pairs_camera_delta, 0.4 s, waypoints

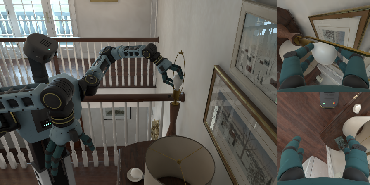R -208 193 647, -1 86 51, 68 -37 64, 112, tips 19 -66 131, 19 66 131, -19 66 131, -19 -66 131. L 215 -73 1186, 70 70 12, 63 -53 -57, 47, tips 19 32 130, 19 -32 130, -19 -35 131, -19 34 131. Camera 1973, 1 -86 -51

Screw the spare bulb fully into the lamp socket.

R: position x=-2 y=+1 z=-1 rotation rx=+0.1 ry=+0.1 rz=-0.1 | L: position x=+0 y=+1 z=-6 rotation rx=+0.5 ry=-37.0 rz=-22.2 grip=+14 thumb thumb_x=+0 thumb_y=+6 thumb_z=+1 index index_x=+0 index_y=-7 index_z=+1 middle middle_x=+0 middle_y=-4 middle_z=+0 ring ring_x=+0 ring_y=+4 ring_z=+0
